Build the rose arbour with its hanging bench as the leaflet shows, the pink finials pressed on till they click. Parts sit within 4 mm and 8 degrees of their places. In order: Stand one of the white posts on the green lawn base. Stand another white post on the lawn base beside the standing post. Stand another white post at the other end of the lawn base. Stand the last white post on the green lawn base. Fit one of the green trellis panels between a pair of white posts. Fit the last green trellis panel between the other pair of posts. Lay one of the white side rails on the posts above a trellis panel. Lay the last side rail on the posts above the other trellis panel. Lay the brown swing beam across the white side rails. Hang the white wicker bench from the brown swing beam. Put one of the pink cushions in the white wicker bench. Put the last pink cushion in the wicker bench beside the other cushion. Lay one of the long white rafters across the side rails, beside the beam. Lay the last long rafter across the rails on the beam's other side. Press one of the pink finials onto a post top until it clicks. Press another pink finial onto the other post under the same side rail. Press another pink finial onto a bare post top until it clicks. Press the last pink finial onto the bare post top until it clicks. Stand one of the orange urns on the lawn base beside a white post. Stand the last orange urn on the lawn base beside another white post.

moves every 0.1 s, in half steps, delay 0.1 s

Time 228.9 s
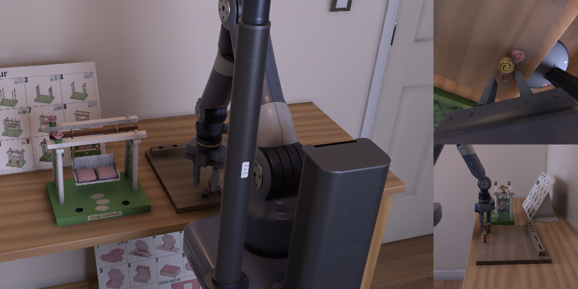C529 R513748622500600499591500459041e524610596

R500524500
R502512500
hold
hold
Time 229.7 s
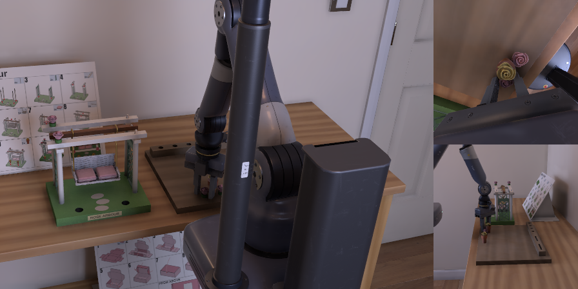C529 R513753622500600499591500459024e523612598

hold
hold
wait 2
R500480500500496500500
R498456500500492500500
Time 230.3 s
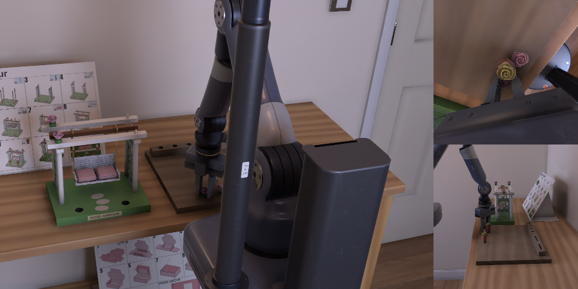C529 R513752622500600499591499460023e524611597

R490430502500484500500
R479412507500476500500
R464406512500472500500
R452410515500470500500
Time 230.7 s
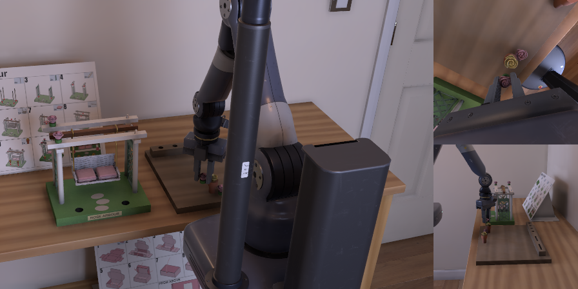C529 R510739623500600499595500470023e526604588

R441416519500470500500
R435426523500470500500
R428434526498470500500
R422438528498472500500
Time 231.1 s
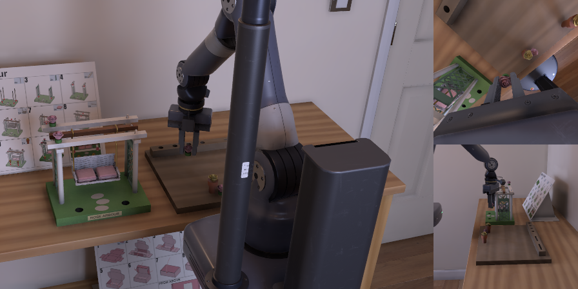C529 R498721628501600500600499492023e526598578

R418444528500472500500
R414448529500472500500
R412454530500474500500
R415458531500474502500
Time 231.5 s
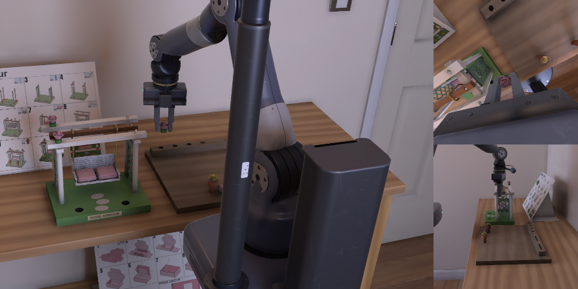C529 R480708634501600499599499514023e520600578

R419460530500476502500
R428466526500480500500
R445476518500484500500
R466486512500490502500
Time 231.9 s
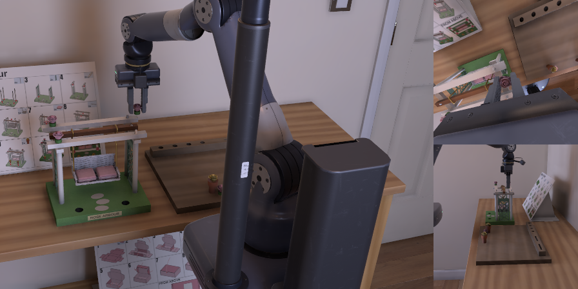C529 R460700641502600499595499533023e510607583

R487492505500496502500
hold
hold
hold
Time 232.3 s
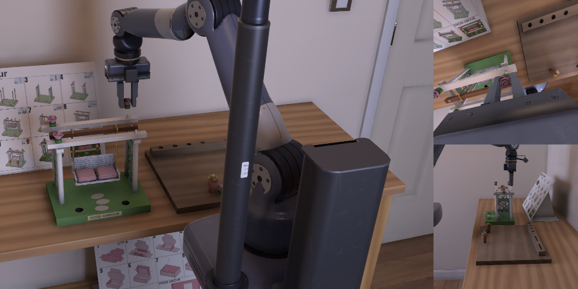C529 R457698643501600499594499535023e509608584

R502498500
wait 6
R504498499
hold
hold
hold
R504514499
R504528499
